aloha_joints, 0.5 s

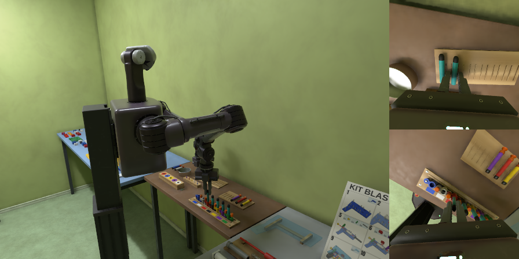R joints 95 -2 -118 98 -62 1 134, 358 55 88, 0 -1 -100, 82 -57 1, 9. L joints 79 62 -111 89 -60 -5 -44, 448 376 23, 0 0 -100, 34 -94 0, 18. Torso joints 729. Base. Camera -94 -1100 741, 32 91 -26, 94 -34 -5
[1.381, 1.085, -1.929, 1.553, -1.042, -0.082, -0.763, 0.17, 1.662, -0.031, -2.053, 1.716, -1.083, 0.015, 2.331, 0.09, 0.729, 0.000, 0.000, 0.000]

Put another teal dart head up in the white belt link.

[1.380, 1.084, -1.929, 1.552, -1.042, -0.081, -0.763, 0.17, 1.634, -0.041, -2.071, 1.690, -1.069, -0.002, 2.318, 0.08, 0.729, 0.000, 0.000, 0.000]
